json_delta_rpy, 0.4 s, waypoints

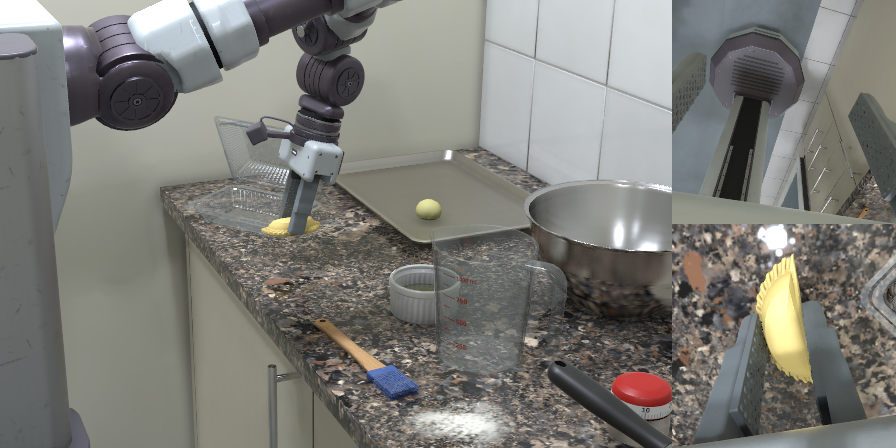R 249 -471 44, 1 26 -96, 100 1 1, 26. L 513 -33 263, 0 0 -100, 0 -100 0, 104. Camera -1134 51 622, 86 -37 -36, -39 -92 1

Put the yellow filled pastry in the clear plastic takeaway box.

{"right": {"position": {"x": 22.6, "y": 8.4, "z": 1.3}, "rotation": {"roll": 0.1, "pitch": -1.2, "yaw": -16.8}}, "left": {"position": {"x": -0.1, "y": -0.1, "z": 0.2}, "rotation": {"roll": -0.1, "pitch": -0.1, "yaw": 0.0}}}
